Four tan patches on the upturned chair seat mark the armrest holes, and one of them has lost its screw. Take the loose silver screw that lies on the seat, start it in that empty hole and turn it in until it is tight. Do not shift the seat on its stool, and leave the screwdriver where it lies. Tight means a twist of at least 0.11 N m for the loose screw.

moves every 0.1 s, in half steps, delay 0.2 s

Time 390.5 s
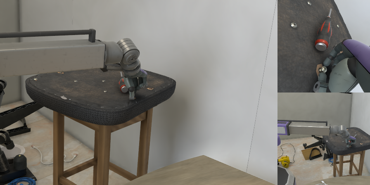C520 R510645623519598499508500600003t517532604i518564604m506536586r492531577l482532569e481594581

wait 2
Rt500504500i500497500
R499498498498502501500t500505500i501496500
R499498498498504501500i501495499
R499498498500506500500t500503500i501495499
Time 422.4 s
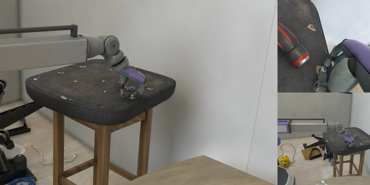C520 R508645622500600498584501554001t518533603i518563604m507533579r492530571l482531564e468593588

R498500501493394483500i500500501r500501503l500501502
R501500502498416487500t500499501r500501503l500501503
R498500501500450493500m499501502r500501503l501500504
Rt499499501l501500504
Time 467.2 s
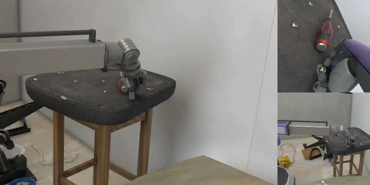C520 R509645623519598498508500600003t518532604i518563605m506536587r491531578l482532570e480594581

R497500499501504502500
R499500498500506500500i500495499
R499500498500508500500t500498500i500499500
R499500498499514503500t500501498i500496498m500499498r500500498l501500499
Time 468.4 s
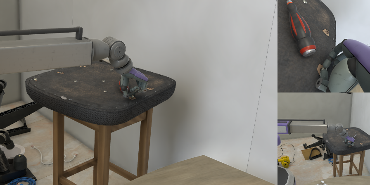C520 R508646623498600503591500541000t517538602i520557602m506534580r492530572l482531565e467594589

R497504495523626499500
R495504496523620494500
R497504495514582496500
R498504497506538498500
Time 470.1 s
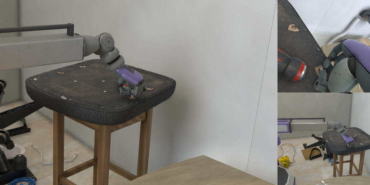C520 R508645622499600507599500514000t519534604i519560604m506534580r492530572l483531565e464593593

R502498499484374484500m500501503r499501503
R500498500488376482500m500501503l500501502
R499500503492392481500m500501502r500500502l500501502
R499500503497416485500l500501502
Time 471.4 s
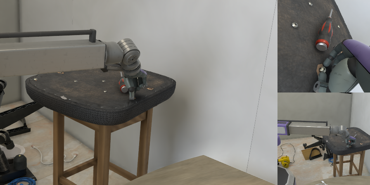C520 R509645623519598498508500600000t518534604i519561604m506536586r491531578l482532570e480594581

R499500498501508502500t500501500i500501500
R500500500501512502500t500500499i500497499r500500498
R500500500501522504500t500501498m500499497r500499497l501500498
R499500498502536506500t501502498i501495498m500498496r500499496l501500497
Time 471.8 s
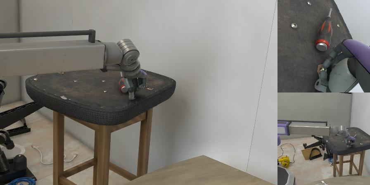C520 R509646623518598498513500599000t517536604i519559604m506536586r491531578l482532570e480594581

R499500496502560511500t501504499m500498496r500499496l501499497
R499502496508592516500m500499496r500499496l501500497
R499502496512616518500i500496499l501500498
R497502495518626517500r500500497
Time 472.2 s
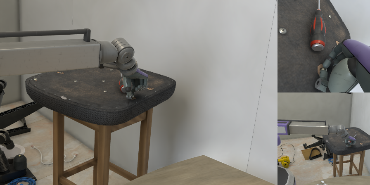C520 R509646622506600496558500582000t517537603i520557603m506534581r491530574l482531566e474594584

R497504495521628513500
R497504495522626507500
R497504495524628503500
R495504496525628498500
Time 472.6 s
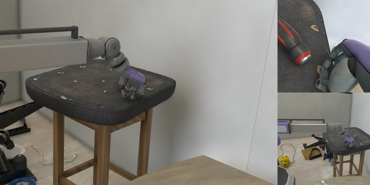C520 R508646623498600507598500521000t518538603i519557603m506534580r492530572l483531564e464594593

R495504496518602495500
R495504496508558494500
R498504497
hold
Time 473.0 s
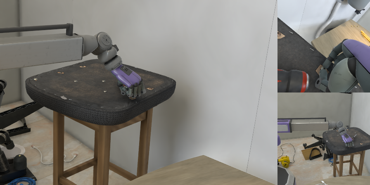C520 R508646623509598518590500457000t519538603i519557603m506534580r492530572l483531564e459596605

hold
R498502497499496503500t499501499i500498499
R498500497499492503500t501500500i500500499r501500500
R498498497497486502500t500499500i500501500r500501500
R499496496494476502500r499500500
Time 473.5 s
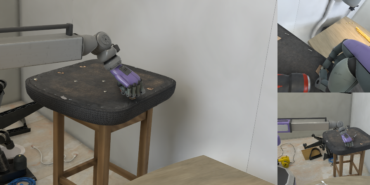C520 R508646623508598517590500457000t519538603i519557603m506534580r492530572l483531564e459595605

R501494497489450502500t500498500i500501501r499500500
R501494497487422502500t500498501i500502501
R502494499481398501500t500495500i499505501
R502496499479384497500t500497500
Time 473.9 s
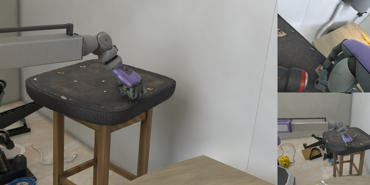C520 R508645622502599512599500487000t519536603i519559603m506534580r491530573l483531565e460595599

R503496501478376493500
R503498501479372487500t499499500m500501503r500500502l500500502
R503498501483374482500i500501501r500501503l500500504
R501500502488376482500t499499501m500501503r500501503l500500504
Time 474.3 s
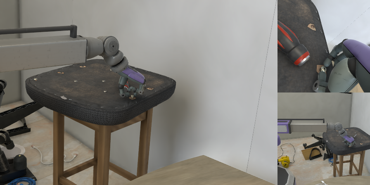C520 R508645622501600499584500554001t519533603i518563604m506534580r491530573l483531565e468594587

R501502502493392483500m500501503r500501502l500501503
R501502502497416485500m500501503r500500501l500501502
R498500501499450491500m500501503r500500501l500501502
R499498498501480497500
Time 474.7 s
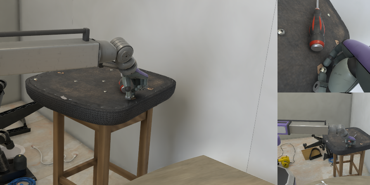C520 R509646623517598497517500599003t518532604i518564605m506536585r491531577l482532569e479594582

R499498498
Rl500500501
hold
Rt499504500i500497499
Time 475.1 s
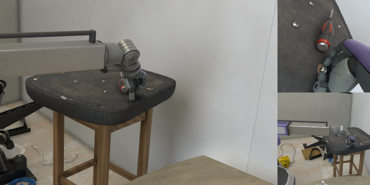C520 R509646623519598499508500600003t518532604i518564605m507536586r491531578l482532570e480595581

Rt499505500i500495499
R499498498500502500500t500505500
R499498498500504500500i501496499
R499498498501508502500t500499499i500498499
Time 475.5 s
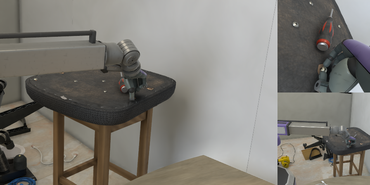C520 R509646623519598498509500600000t517536604i519560604m507536586r491531578l482532570e480595581

R499498498499512503500t501502497i501495497m500499498r500499497l501500498
R499498498501522504500t501506495i502492495m500498496r500499496l502499496
R499498498502536506500t501507496i502492495m500498496r500499496
R499500496505560511500t500506498i501494498m500498496r500499496l502499496
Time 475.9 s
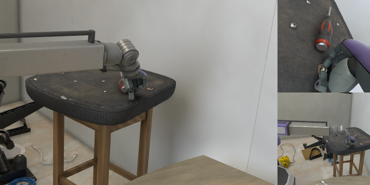C520 R509646623516599497520500598000t518537602i520557602m507535584r492530576l483531567e479594582

R499502496508592516500t500502500i500497500m500498496r500499496l501499496
R498502494512614518500m500499496r500499496
R497502495517626518500l500501499
R497504495521628513500i500497499m500501499r500500497l500501501
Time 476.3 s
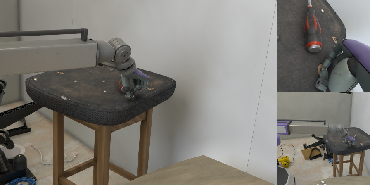C520 R508646623504600496565500576000t517538602i520557603m507533579r492529572l483530563e471594585

R497504495522628507500
R496504493523628502500
R494504494525628498500
R495504496518602495500
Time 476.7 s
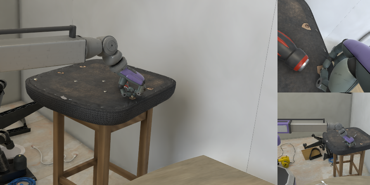C520 R508646623500599510600500500000t517539603i519557603m507534578r492529571l483531563e462595596

R498504497509556496500
hold
R498504497500504500500
hold
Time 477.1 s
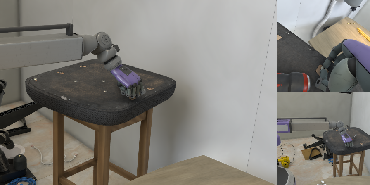C520 R508646623509598517590500456000t518538603i519557603m507534578r492529571l483531563e459596605

hold
R498500497500498500500i500498499m500500501r500500499
R498498497498492501500t500501500i500499500m500500501r500500499
R499496496497486502500t500499500i500501500m500500499r500500499l500500499
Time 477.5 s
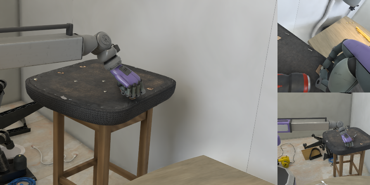C520 R508646623509598517590500456000t518538603i519557603m507534578r492529571l483531563e459596605

R499496496497474502500m500500499r500500499l500500499
R501494497492450503500t500499500i500501500r500500499l500500501
R501494497485424503500t500499500i500501501r500500501l500500501
R502494499479398502500t500496501i500503501r500500501
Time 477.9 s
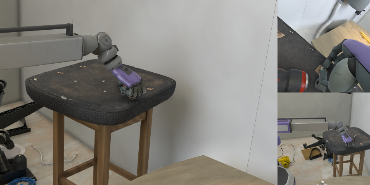C520 R508645623504599515596500473000t518537603i519558603m507534578r492529571l483531562e460595601

R503496501479382497500t500495501i499505501m500501503r500501503l500501502
R503498501480376492500i499504501m500502506r500501503l500500502
R503498501479372487500t499498500m500502507l500501504
R501500502483372482500m500501503r499501504l500501506
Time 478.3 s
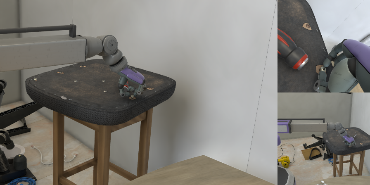C520 R508645622499600501590500544001t518532604i519563604m507535581r492530573l482531564e466594590

R501500502487376480500m500501503
R500502500492392481500l500501502
R500502500497414485500l500500502
R498500501500450493500
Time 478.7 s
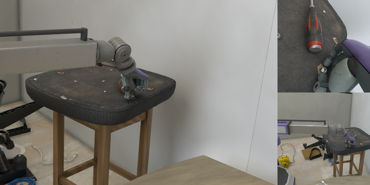C520 R509646623516599496523500597003t517532604i518563604m507536586r491531578l482532569e476594582

hold
hold
hold
Rt500503500i500497500
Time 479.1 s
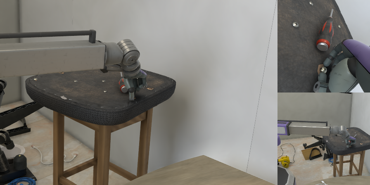C520 R509646623519598498508500600003t517532604i518563604m507536586r491531578l482532570e480594581

R499500498500502500500t500505500i500496499
R499500498500504500500i500495499
R499498498500506500500t500503500i500498500
R499498498501508502500t500499500
R499498498502514503500t501501498i501496498m500500499r500500498l501500499
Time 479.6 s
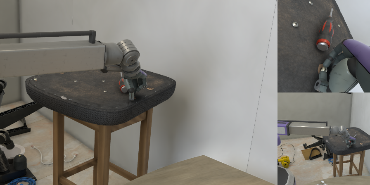C520 R509646623518598498510500599000t517536604i519560604m507536586r491531578l482532570e480595581

R499498498502528506500t501505496i502492495m500498496r501499496l501499497
R499498498501546509500t501508495i502491494l502499496
R499498496504578514500t500506497i501493496m500498496r500499496l502499496
R499502496509606518500t500505499i500496498m500498496r500499496l501499496
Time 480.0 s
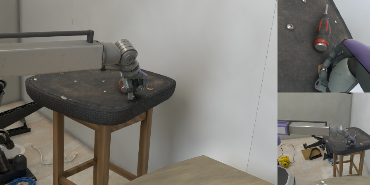C520 R509646623512599495534500594000t518537602i520556602m507534583r492531575l483531566e477594582

R498502494516622516500t500502501i500497500m500499496r500499496
R498502494519624514500r500499496l500501499
R498502494523626509500t501501500r500500497
R497504495523626506500
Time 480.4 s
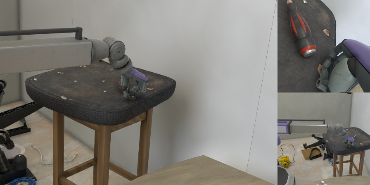C520 R508646623499600502591500541000t517539602i519557603m507533579r492529571l483531563e467594589

R496504493524626501500
R495504496522620497500
R495504496514582496500
hold
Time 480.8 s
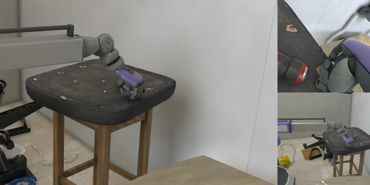C520 R508646623505599516596500471000t518538603i519557603m507533578r492530571l483531562e460595602

hold
R498504497500502500500
hold
hold
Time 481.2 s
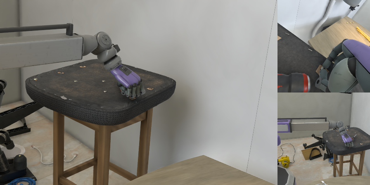C520 R508646623509598518590500455000t518538603i519557603m507533578r492530571l483531562e459596605

hold
R498502497498496501500i500499499r500500499l500500501
R498500497498492501500t500499500i500499500r500500501l501500500
R498498497497486502500i500501500r499500500l501500500
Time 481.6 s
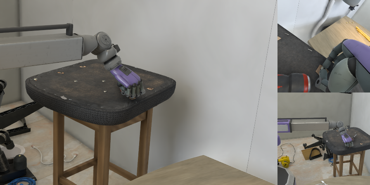C520 R508646623509598517590500456000t519538603i519557603m507533578r492530571l483531563e459596605

R498496497495474503500r500500499l501500500
R499494498491450504500t500499500i500502501r500500499l499500500
R502494499485422503500t500498500
R502494499481398501500t500495501i499505501m500500501r500500501l500500501
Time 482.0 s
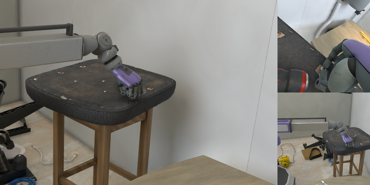C520 R508645623504599515596500473000t519537603i519558603m507533578r492530571l483531562e460595602

R502496499479382497500i499505501m500501503r500501503l500501502
R503496501478376493500t499497501m500502504
R503498501479372487500t499499500m499502505r500501503l500500502
R503500501483374482500r499501504l500501506
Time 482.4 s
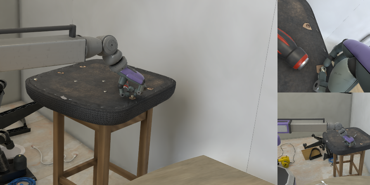C520 R508645622499600500589501545001t518532604i518563604m507534581r492531573l482532564e466594590

R500500500488376482500m500501503
R499502503493392483500m500501503l500501505
R501502502497416485500r500500501
R500500500501450490500
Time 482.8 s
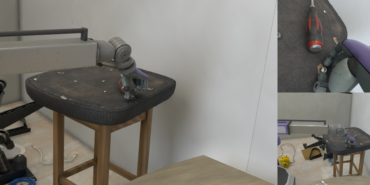C520 R509645623514599495530501596003t518532604i518564604m506536585r491532578l482532569e477594582

R499498498501478497500
hold
hold
Rl500500501
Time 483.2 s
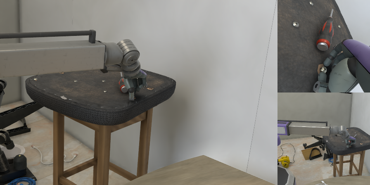C520 R509646623519598498507500600003t518532604i518564604m506536586r491532579l482532570e480594581

Rt500503500i500497500
R499498498500502500500t500505500i501496500
R499498498500504500500i501496499
R499500498500504500500i501495499
R499498498501506502500t500498499i500499499
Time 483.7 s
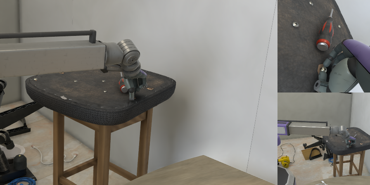C520 R509646623518598498509500600000t518536604i519561604m506536586r491532579l482532570e480594581

R499498498501510502500t500501498i500496498m500499498r500499497l501500498
R499498498501522504500t501505496i501494496m500498496r500499496l501499496
R499500498502536506500t501506497i501493496m500498496r500499496l502499496
R499500498505562511500t500504499i500496498m500498496r500499496l501499496
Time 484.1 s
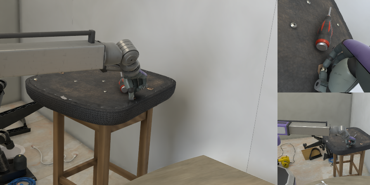C520 R509646623517599497516500599000t518536602i519558603m506535585r491531577l482532568e479594581

R499502496508592516500t500502500i500498500m500498496r500499496l501500497
R499502496512614518500m500499497r500499496
R499502496517624518500m500500498r500499496
R497504495521626513500r500500497
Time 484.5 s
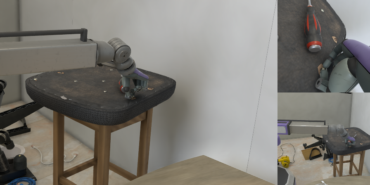C520 R508646622502600497573500568000t517538602i519557602m506533580r491530573l483531563e471594585

R497504495522628507500
R495504496523628502500
R495504496525628498500
R496504498518602495500
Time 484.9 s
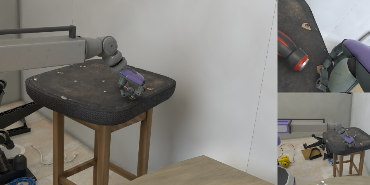C520 R508646623500599511600500501000t518538602i519558602m506533579r492530572l483531563e462595596

R498504497509558496500
hold
hold
hold
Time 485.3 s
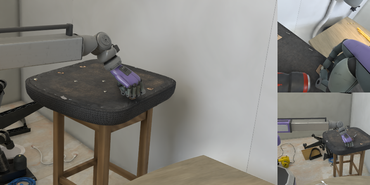C520 R508646623509598518590500456000t518538603i519557602m506533579r492530572l483531563e459596605

R498500497498498501500i500499500r500500499l500500501
R498498497498494501500t500500501i500499500r500500501l501500500
R498496497497486502500t500499500i500501500r499500500l501500500
R501496497497474502500r500500499l501500500
R501494497492450503500t500498500i500501500r500500499l499500500
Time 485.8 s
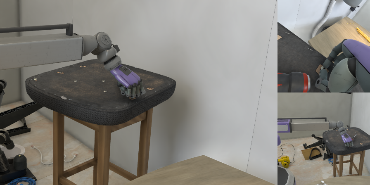C520 R508646623508598517591499458000t518538603i519558603m506533579r492530572l483531563e459596604

R502494499485424503500t500498500i500502500l499500500
R502494499479398502500t500496500i499504501m500500501r500500501l500500501
R503496501479384497500m500501503r500501503l500500504
R503496501478374493500t499497501i499503502l500500505
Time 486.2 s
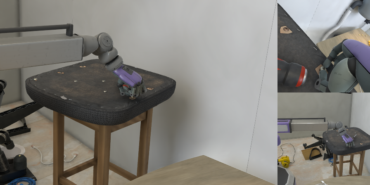C520 R508645622501599511600500495000t518535603i519559603m506533579r492530572l482531563e462594596

R503498501479372487500m500502504r500501503
R503498501483372482500r500501503
R500500500488374482500i500501500m500501503l500501502
R500502500493394483500m500501503l500501502
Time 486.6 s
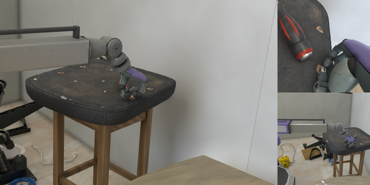C520 R508645622504600495571501571002t517532604i518563605m507535583r492531576l482531567e471594585

R500502500497416485500l500502503
R498500501501450490500l500501502
Rl500501502
hold
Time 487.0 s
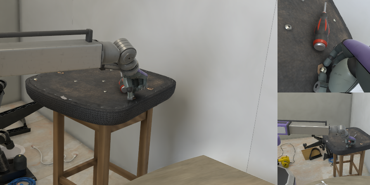C520 R509646623519598498510500600003t517532604i518564605m507536586r492532578l482532570e480594581

hold
R499498498t500502500i500499500
R499500498499502503500t500505500i500496499
R499500498499504503500
R499498498500506500500i500496499
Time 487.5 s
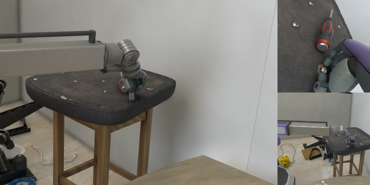C520 R509646623519598499508500600001t517534604i518563604m507536586r492532578l482532570e480595581

R499498498500508500500t500498500i500498500
R499498498501514502500t500500498i500497499r500499499l501500500
R499498498502528506500t501504497i501495497m500499496r500499496l501499496
R499498498503546508500t501507496i501493496m500498496
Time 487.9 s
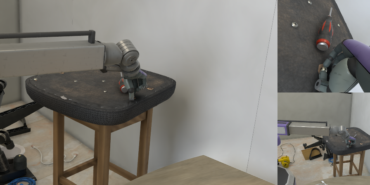C520 R509646623518598498513500599000t517535604i519560604m507536586r492532578l482532570e479595581

R499498496506578513500m500498496r500499496l502499496
R499500496509606518500t501504499i501496499m500498496r500499496l502500496
R498502497515622519500t500501500i500498500m500499496r500499496l501499496
R497502495520624516500r500499496l500500498
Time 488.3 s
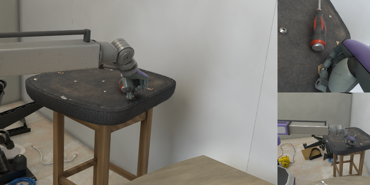C520 R509646623509599495550500587000t517538602i519557602m507534582r492531574l483531566e472594585

R497504495521626510500t501501500m500500498
R497504495522626504500l500500501
R495504496523628499500
R495504496522620497500
